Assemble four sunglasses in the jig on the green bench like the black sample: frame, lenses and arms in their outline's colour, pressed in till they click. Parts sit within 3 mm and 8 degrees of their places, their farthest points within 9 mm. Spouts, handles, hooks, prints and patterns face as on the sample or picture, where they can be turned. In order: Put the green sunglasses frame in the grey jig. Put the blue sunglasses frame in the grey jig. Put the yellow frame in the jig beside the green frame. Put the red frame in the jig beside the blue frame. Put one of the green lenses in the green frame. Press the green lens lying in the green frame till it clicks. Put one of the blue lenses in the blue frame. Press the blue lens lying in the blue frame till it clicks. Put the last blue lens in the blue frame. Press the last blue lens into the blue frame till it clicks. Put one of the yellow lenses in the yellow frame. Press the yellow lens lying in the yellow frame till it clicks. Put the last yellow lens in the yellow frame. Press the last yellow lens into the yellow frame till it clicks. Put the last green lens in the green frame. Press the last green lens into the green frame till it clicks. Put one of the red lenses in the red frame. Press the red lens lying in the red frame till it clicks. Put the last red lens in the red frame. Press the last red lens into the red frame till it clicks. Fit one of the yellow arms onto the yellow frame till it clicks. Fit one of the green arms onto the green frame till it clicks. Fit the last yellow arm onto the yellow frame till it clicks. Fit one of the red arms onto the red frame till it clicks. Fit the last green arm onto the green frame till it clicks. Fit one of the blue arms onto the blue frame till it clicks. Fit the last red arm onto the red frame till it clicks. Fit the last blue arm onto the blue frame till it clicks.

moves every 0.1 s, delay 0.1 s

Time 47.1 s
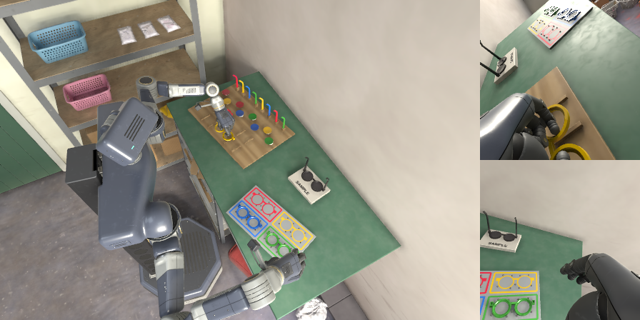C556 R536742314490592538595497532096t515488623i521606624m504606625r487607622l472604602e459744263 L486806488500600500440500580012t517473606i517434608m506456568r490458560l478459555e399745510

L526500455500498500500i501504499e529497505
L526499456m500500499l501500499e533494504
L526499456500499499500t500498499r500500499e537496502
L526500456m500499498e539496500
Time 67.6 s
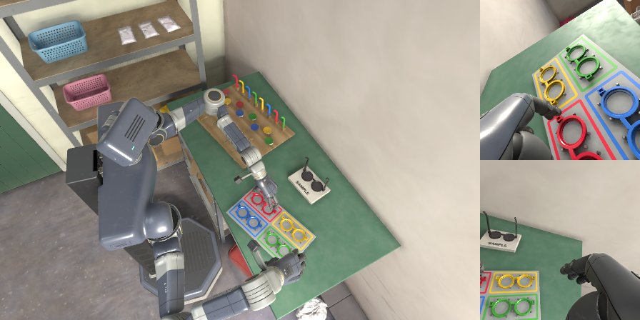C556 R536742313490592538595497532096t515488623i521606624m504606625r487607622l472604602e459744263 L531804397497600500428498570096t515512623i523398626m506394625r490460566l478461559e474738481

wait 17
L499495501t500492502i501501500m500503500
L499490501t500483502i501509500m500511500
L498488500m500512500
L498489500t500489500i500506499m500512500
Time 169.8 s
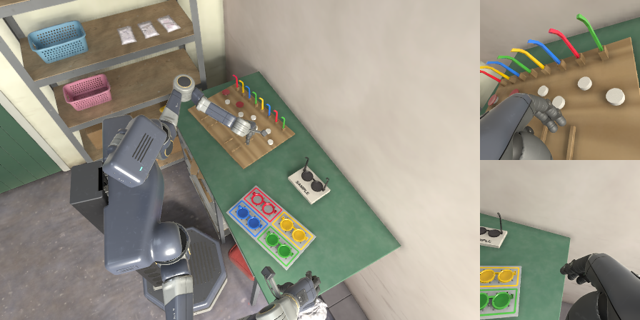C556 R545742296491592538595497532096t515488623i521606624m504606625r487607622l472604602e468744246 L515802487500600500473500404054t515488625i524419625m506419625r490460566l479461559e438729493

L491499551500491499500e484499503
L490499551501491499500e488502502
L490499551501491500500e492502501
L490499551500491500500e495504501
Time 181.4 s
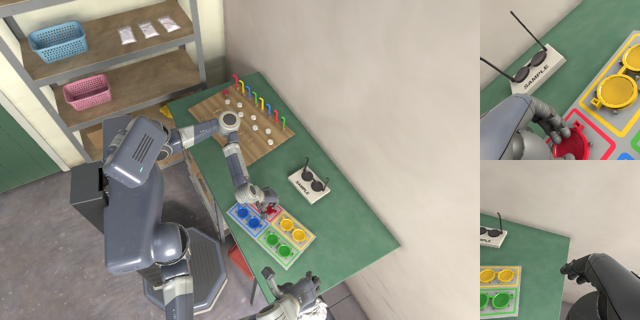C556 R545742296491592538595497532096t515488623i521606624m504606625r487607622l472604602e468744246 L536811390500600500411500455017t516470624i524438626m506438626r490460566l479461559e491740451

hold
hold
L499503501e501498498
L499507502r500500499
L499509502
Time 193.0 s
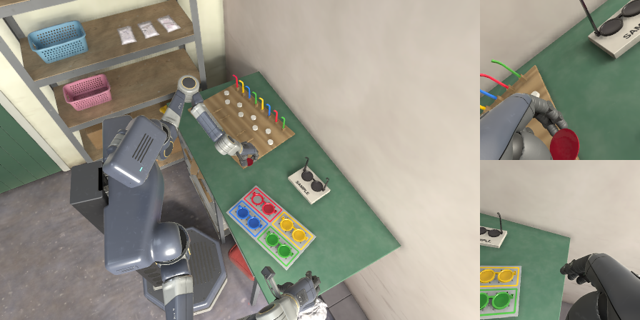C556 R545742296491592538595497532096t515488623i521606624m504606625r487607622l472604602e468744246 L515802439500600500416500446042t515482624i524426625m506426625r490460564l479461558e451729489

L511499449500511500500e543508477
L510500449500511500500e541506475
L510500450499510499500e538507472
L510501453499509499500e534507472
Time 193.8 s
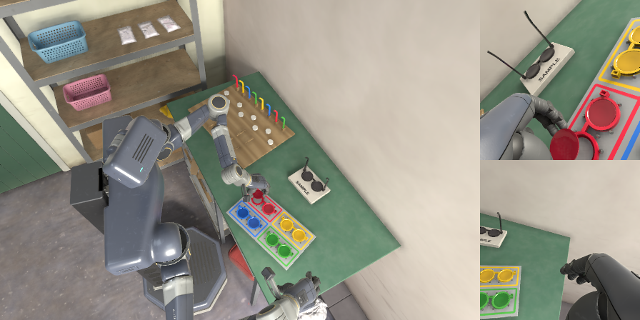C556 R545742296491592538595497532096t515488623i521606624m504606625r487607622l472604602e468744246 L525806402500600500404500471041t515482624i524426625m506426625r490460564l479461558e480736468

L499508501
hold
hold
hold
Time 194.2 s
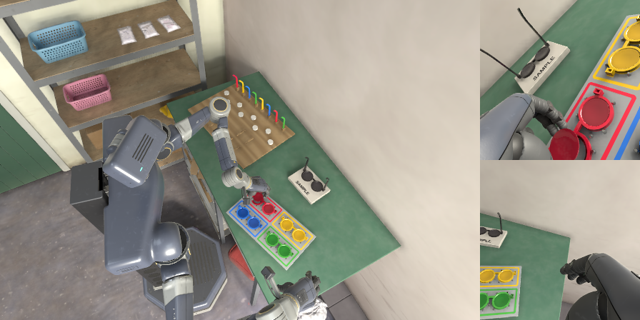C556 R545742296491592538595497532096t515488623i521606624m504606625r487607622l472604602e468744246 L525808402500600500404500470041t515482624i524426625m506426625r490460564l479461558e480737468

hold
hold
L498499502
hold
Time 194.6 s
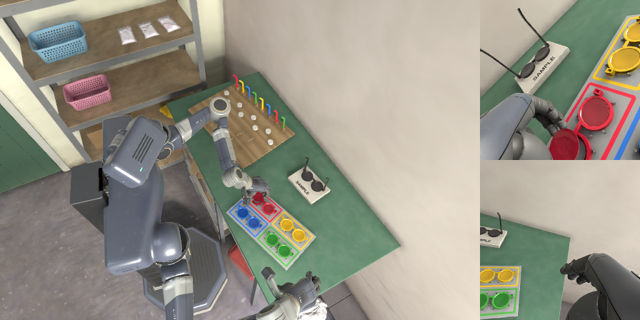C556 R545742296491592538595497532096t515488623i521606624m504606625r487607622l472604602e468744246 L525808402500600500404500470041t515482624i524426625m506426625r490460564l479461558e480737468

L498499502
hold
L499500501
hold
L499502501
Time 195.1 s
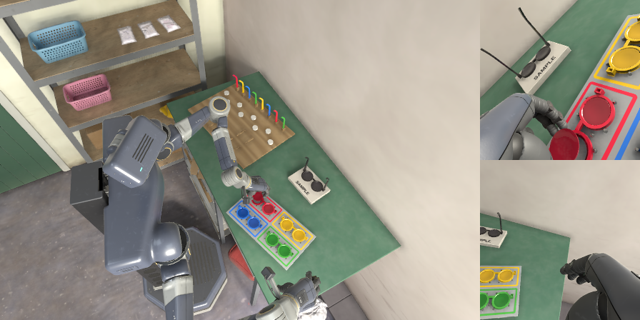C556 R545742296491592538595497532096t515488623i521606624m504606625r487607622l472604602e468744246 L524808402500600500404500470041t515482624i524426625m506426625r490460564l479461558e480737469

L498505501
L498508500
L499508500
L499505501t500499500m500501500
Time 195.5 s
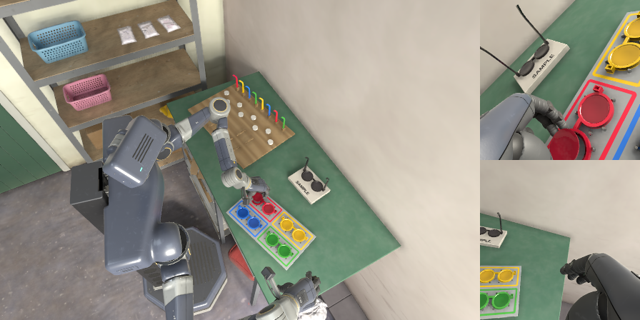C556 R545742296491592538595497532096t515488623i521606624m504606625r487607622l472604602e468744246 L524811402500600500404500470041t515482624i524426625m506426625r490460564l479461558e480739468

L499502501t500501500i500501500m500501500
Lt500502500i500498500m500498500
Lt500503500i500497500m500497500
Li500496500m500497500
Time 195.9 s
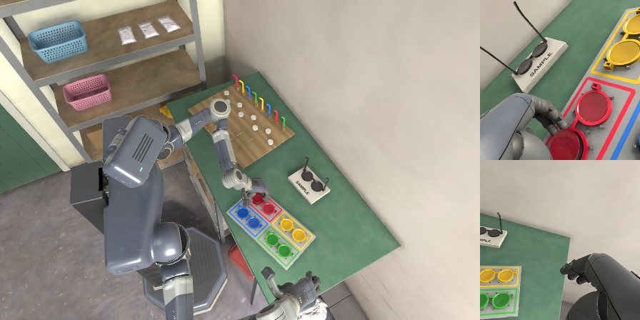C556 R545742296491592538595497532096t515488623i521606624m504606625r487607622l472604602e468744246 L524812402500600500404500470044t515484624i524425625m506425625r490460564l479461558e480740468

Lt500501500m500496500r500500501l500500501
Li500498500
Lr500500502
Ll500500501
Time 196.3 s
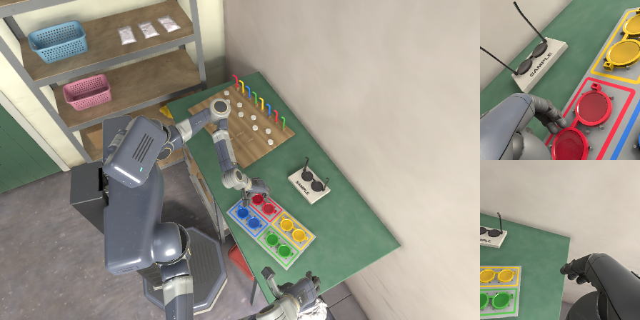C556 R545742296491592538595497532096t515488623i521606624m504606625r487607622l472604602e468744246 L524812402500600500404500470050t515485624i524421625m506420625r490460565l478461559e480740468

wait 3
L499498501t500497500i500501500m500501500l501500500
L499497501r500500499l501500499
L498497500t500493500i500507500m500508500r500500501l501500500
L498498500t500489500i500512500m500512500
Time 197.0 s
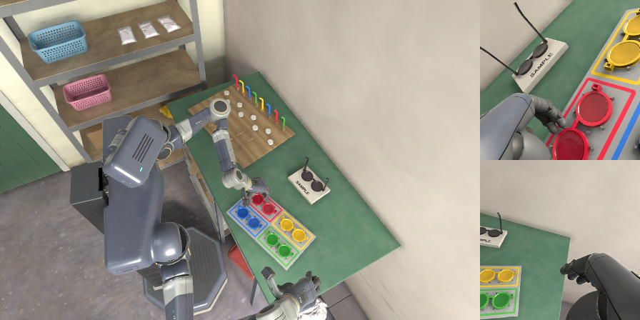C556 R545742296491592538595497532096t515488623i521606624m504606625r487607622l472604602e468744246 L524811402500600500404500470046t515483624i524422625m506421625r490460565l479461559e480739468

Lt500489500i500511500m500512500l500500501
L499499501t500491500i500510500m500505500
Lt500498500i500504500m500505500
Lt500498500i500503500m500504500
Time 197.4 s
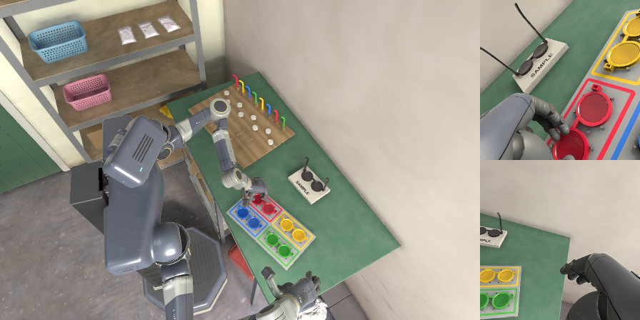C556 R545742296491592538595497532096t515488623i521606624m504606625r487607622l472604602e468744246 L524811402500600500404500470022t515471624i524436625m506433625r490460567l479461560e480739468

Lt500500499i500501500m500502500r500500499
Lt500499500r500500498l500500499
Lt500501500m500501500r500500499l500500499
Lt500499500
Lt500499500m500502499r500500499l500500499
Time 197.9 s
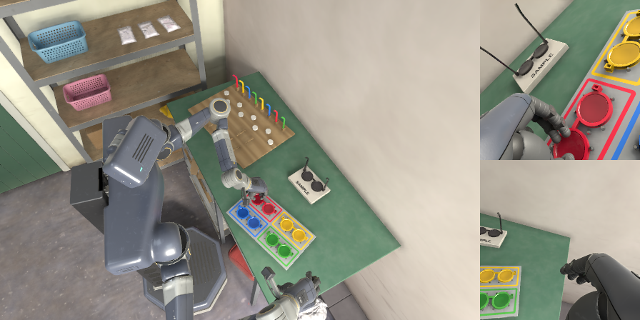C556 R545742296491592538595497532096t515488623i521606624m504606625r487607622l472604602e468744246 L524811402500600500404500470018t515470624i524437625m506437625r491460565l479461559e480739468

Lt500498501m500500499r500500501l500500501
Lt500499500m500501500r499500500l500500501
Li500501500r499500499l500500499
Li500500501m500500501r500500501l501500500
Li500500501m500499500r500500501l500500501
Li500499500l500500501
L499502501i500500499
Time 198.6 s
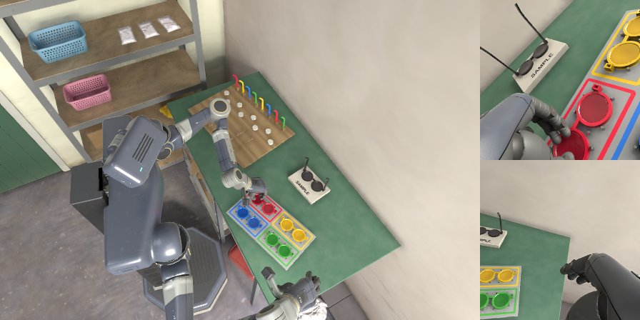C556 R545742296491592538595497532096t515488623i521606624m504606625r487607622l472604602e468744246 L524811402500600500404500470017t515469624i524437626m506437625r490460566l478461560e480739468

L500506501
L500509501
L500510501e502502497
L499514501t500499500r500500499e502504497
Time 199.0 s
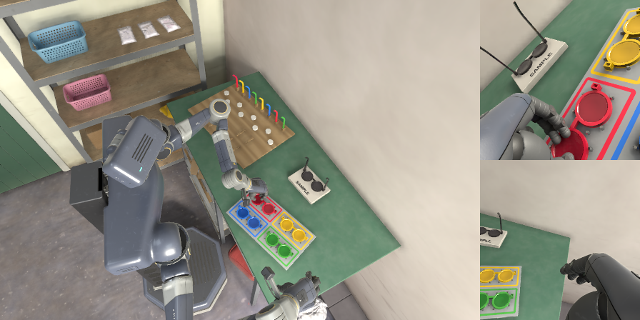C556 R544742296491592538595496532096t515488623i521606624m504606625r487607622l472604602e468744246 L525812402501600500404501470017t515470624i523438625m506438625r490460566l478461560e480740468

L499517501l501500499
L499519501r500500498l501500498
hold
hold
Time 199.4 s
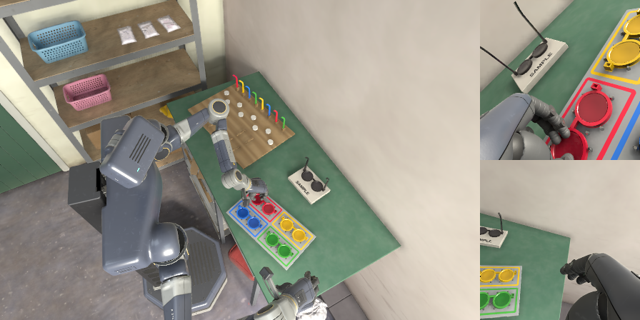C556 R544742296491592538595496532096t515488623i521606624m504606625r487607622l472604602e468744246 L525812402501600499404501470017t514471623i523438624m506438624r490460564l479461558e480740468

hold
hold
R504505501502499500500 L498514501
R507512500504497500500 L498508501
R510522499508495501500 L499503501
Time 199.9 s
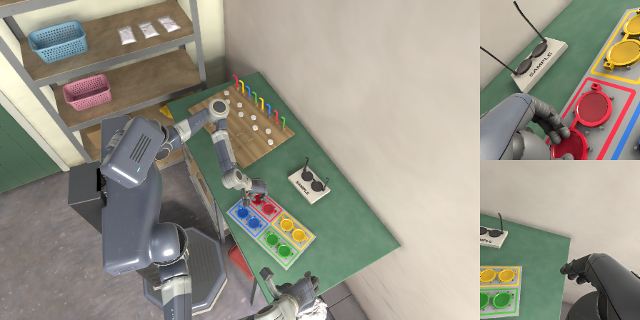C556 R545744296490591540594495533096t515488623i521606624m504606625r487607622l472604602e468747247 L525812402500600499404500470017t514470624i523438625m506438624r490460564l479461558e480740468

R511530498511494501500 L499498501501500500500
R511534497512493500500e503532510 L500493503502501500500r500499499
R511535497513492500500e505528511 L501490508502503500500
R510535497513492500500e508526513 L506489520505506500500t500501500i500499500m500499500r500500502l500500502
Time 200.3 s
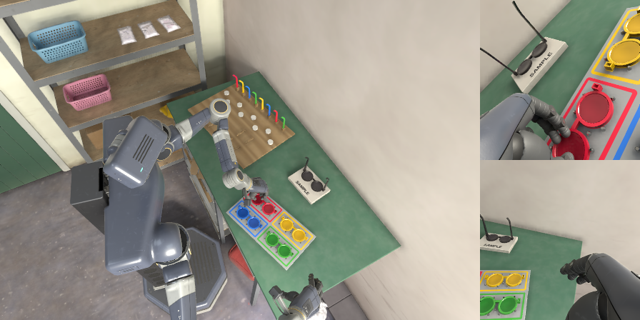C556 R550757295484583553591490541096t515488623i521606624m504606625r487607622l472604602e471761251 L525811403499600501404499472017t515469624i524437625m506437625r490460564l479461558e479738469

R511536497513492500500e511524514 L512491531509508501500r500500502
R512536497513492500500e514519514 L517493539511510502500r500500502e488477512
R513536497512493500500 L519493543512512502500e486477512
R512535498512493500500 L519492544513513501500e485480512
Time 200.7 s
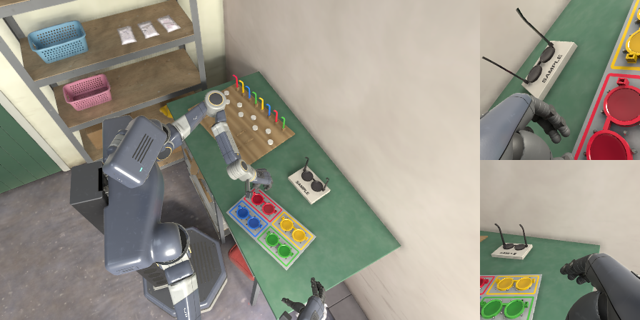C556 R556773294476571567585481549096t515488623i521606624m504606625r487607622l472604602e476770257 L531807418498599515401500485019t515470624i524436625m506436625r490460566l479461560e473728475

R510533498512493500500 L518493544513513501500e486483510
R508524498508495500500 L518493545513513500500e486485509
R504515499505497500500 L518494545513513499500e487485507
R501506500 L517494545513513498500
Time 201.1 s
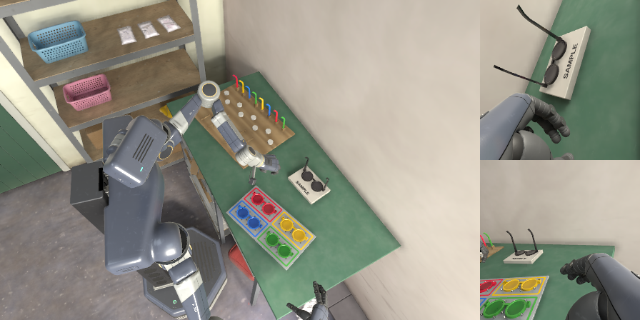C556 R560785293470559575580474553096t515488623i521606624m504606625r487607622l472604602e484772262 L540804439502594535400500505019t515470624i524436625m506436625r490460566l479461560e467721479

R499501501 L517493545513512498500
L517493545513512497500
L517494545512513496500e489494506
L514494545512513496500e488494506
